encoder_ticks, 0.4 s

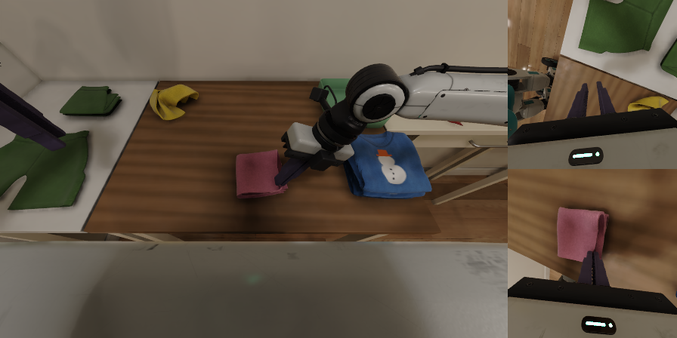R joints 92 47 -96 126 95 -65 73, 344 -70 36, -3 37 -93, 7 -93 -37, 3. L joints 91 79 -63 114 100 -113 -23, 363 391 174, 4 0 -100, 87 50 3, 22. Torso joints 269. Base. Head 0 58. Camera 139 0 423, 53 0 -85, 0 -100 0
3095,2586,959,3484,3129,1311,2878,3,3081,2943,1326,3345,3191,760,1788,22,269,0,0,2048,2049,2712

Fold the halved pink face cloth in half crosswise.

3083,2616,964,3483,3143,1324,2843,6,3081,2943,1326,3345,3191,760,1788,22,269,0,0,2048,2049,2711
